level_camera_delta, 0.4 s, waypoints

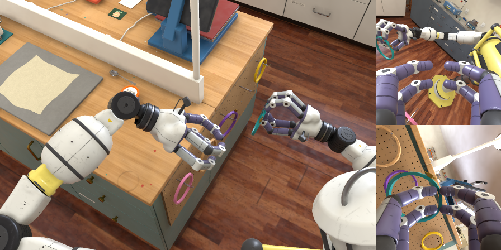R 267 1207 885, -90 -17 40, 28 -93 23, 5, tips 30 -15 210, 29 15 210, -29 15 210, -29 -15 210. L 60 1017 576, 84 51 -16, 8 -42 -90, 28, tips 29 27 210, 29 -27 211, -29 -27 211, -29 27 211. Camera 2016, -3 83 55, 100 4 0

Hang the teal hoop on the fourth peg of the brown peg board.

R511550618525514465495t500506497i500490495m500488494r500512494 L500500500500500500500t500500500i500499500m500500500r500501500
